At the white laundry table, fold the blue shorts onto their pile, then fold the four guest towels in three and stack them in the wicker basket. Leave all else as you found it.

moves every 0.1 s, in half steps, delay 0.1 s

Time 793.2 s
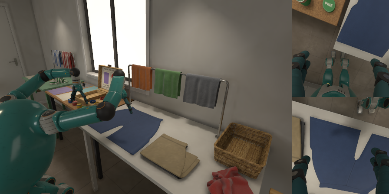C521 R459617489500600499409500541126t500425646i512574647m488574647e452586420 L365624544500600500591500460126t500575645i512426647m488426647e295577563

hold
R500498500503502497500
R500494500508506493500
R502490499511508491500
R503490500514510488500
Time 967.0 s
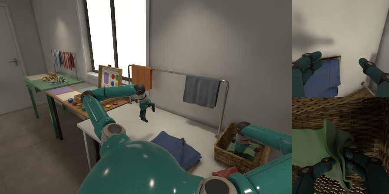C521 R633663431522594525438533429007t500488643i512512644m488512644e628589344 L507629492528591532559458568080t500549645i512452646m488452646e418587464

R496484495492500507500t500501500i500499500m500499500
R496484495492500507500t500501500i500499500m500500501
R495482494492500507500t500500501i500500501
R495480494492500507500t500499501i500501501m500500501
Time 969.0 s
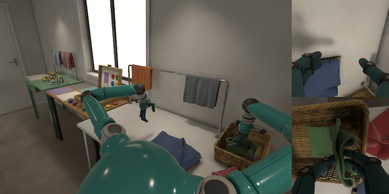C521 R628637425509599510435513425012t500485645i512514647m488514647e625579344 L507629492528591532559458568080t500549645i512452646m488452646e417586464

hold
Rt500501500
Rt500510496i500492497m500492497
Rt500521490i500483493m500483493
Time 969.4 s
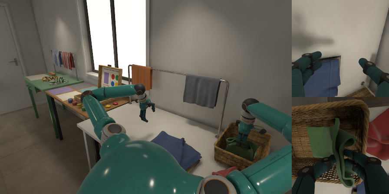C521 R628637425509599510435513425012t500485645i512514647m488514647e625579344 L507629492528591532559458568080t500549645i512452646m488452646e417586464

Rt500530482i500475488m500475488
Ri500477488
Rt500528483
hold
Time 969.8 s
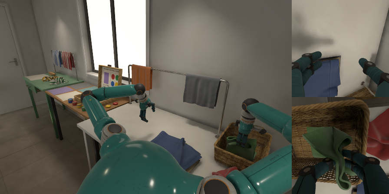C521 R628637425509599510435513425004t500489644i512510645m488511645e625579344 L507629492528591532559458568080t500549645i512452646m488452646e417586464

hold
R504490505505500496500
R508482509508500493500
R510476512509500492500
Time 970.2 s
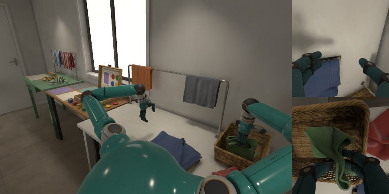C521 R629636426510599512435515425004t500489644i512510645m488511645e625579344 L507629492528591532559458568080t500549645i512452646m488452646e417586464

R512474514511500491500
R514470517512500490500
R516466518514500488500
R518464521514500488500
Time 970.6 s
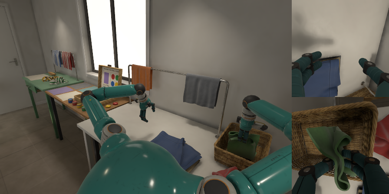C521 R632630429516597519437525427004t500489644i512510645m488510645e624578343 L507629492528591532559458568080t500549645i512452646m488452646e417586464

R520462523514500485500
R521460524514500485500
R523456527515500487500e491482502
R525452529515500487500
